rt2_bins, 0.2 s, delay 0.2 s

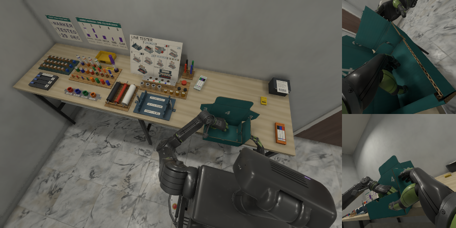R 362 -139 884, 26 97 2, 74 -21 64, 84, tips 15 -3 124, 22 96 125, 4 97 125, -12 97 122, -28 97 106. L 459 29 818, 28 -1 -96, -4 100 -2, 65, tips 15 -7 124, 21 -87 125, 4 -86 125, -13 -87 122, -28 -89 109. Base. Camera -34 202 1783, 47 15 -87, 27 -96 -2

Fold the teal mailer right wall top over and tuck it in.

0 140 133 129 128 128 128 31 128 128 128 128 128 128 128 128 128 128 128 128 128 128 128 128 128 128 128 128 128 123 128 128 128 129 129 128 128 128 128 128 128 128 128 128 128 128 128 128
